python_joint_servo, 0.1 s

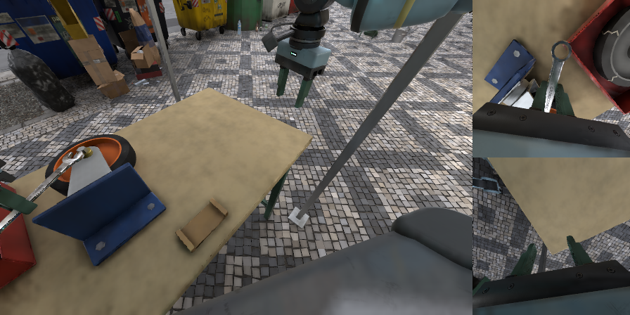R joints -21 141 57 85 118 -86 110, 570 -280 196, 0 0 -100, 96 27 0, 60. L joints 142 66 -100 114 -79 93 22, 460 333 129, 0 -1 -100, 43 90 -1, 18. Torso joints 329. Base. Camera 213 -22 426, 63 -19 -76, -29 -96 0
right.servo_j([-0.366, 2.463, 0.997, 1.476, 2.068, -1.493, 1.929])
right.gripper.move(0.060)
left.servo_j([2.477, 1.144, -1.749, 1.989, -1.383, 1.632, 0.391])
left.gripper.move(0.018)
torso.move(0.329)
base.move(0.000, 0.000, 0.000)

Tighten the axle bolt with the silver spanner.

right.servo_j([-0.366, 2.462, 0.997, 1.477, 2.068, -1.493, 1.929])
left.servo_j([2.458, 1.128, -1.753, 1.974, -1.396, 1.616, 0.393])
left.gripper.move(0.000)
